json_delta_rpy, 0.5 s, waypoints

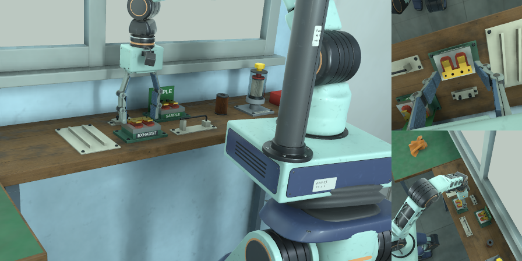R 419 256 58, 1 0 -100, -22 98 0, 83. Camera -705 610 454, 85 -40 -35, -39 -92 8

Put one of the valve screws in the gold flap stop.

{"arm": {"position": {"x": 22.6, "y": 9.6, "z": 20.0}, "rotation": {"roll": 0.2, "pitch": -1.6, "yaw": 0.1}}}
